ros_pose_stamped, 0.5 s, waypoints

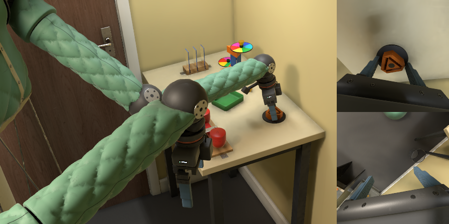R 743 -219 387, 0 0 -100, 0 100 0, 110. L 874 561 25, 20 2 -98, -12 99 0, 72. Base. Camera 937 -899 1072, -26 78 -57, 96 24 -11
right_pose: {position: {x: 0.7431, y: -0.2188, z: 0.3866}, orientation: {x: 0.000, y: -1.000, z: -0.001, w: 0.001}}
right_gripper: {position: 0.1100}
left_pose: {position: {x: 0.8735, y: 0.5612, z: 0.0247}, orientation: {x: -0.061, y: 0.993, z: 0.006, w: 0.102}}
left_gripper: {position: 0.0716}
base: {forward: 0.0000, left: 0.0000, turn_left: 0.000}

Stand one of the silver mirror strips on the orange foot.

right_pose: {position: {x: 0.7433, y: -0.2187, z: 0.3864}, orientation: {x: 0.000, y: -1.000, z: -0.001, w: 0.001}}
left_pose: {position: {x: 0.8716, y: 0.5618, z: 0.0444}, orientation: {x: -0.061, y: 0.993, z: 0.006, w: 0.102}}
